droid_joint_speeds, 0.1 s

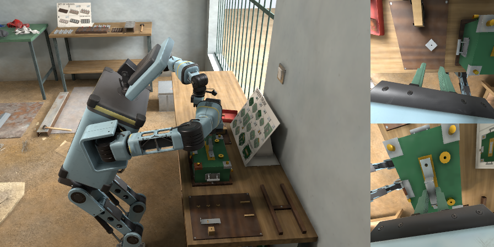R joints 129 9 -98 85 -77 84 -19, 499 16 160, -1 1 -100, 100 6 -1, 19. L joints 141 56 -110 115 -78 85 45, 454 278 172, 0 1 -100, -19 -98 -1, 32. Torso joints 401. Base. Camera 352 -1317 1089, 1 85 -52, 100 -2 0

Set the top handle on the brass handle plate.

[-0.03, 0.01, -0.02, 0.02, -0.03, -0.03, 0.02, 1.00, 0.00, 0.00, 0.00, 0.00, 0.00, 0.00, 0.00, 0.71, 0.000, 0.000, 0.000, 0.00]
